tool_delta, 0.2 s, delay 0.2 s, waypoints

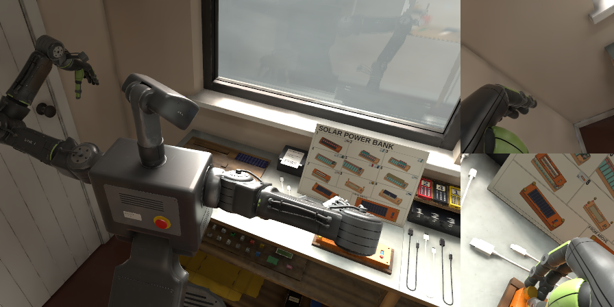R 375 961 817, 0 100 2, 43 -2 90, 2, tips 11 39 123, 24 60 126, 5 51 123, -10 42 56, -22 42 51. L -528 611 1157, 0 100 0, -24 0 -97, 96, tips 15 12 123, 21 -106 124, 4 -106 125, -13 -107 122, -28 -104 102. Base. Camera 1006, 2 62 79, 100 -3 0

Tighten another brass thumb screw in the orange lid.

R501501500500500518498t510517494i497485494m500498499r500501499l501499501 L499500500 B500500500
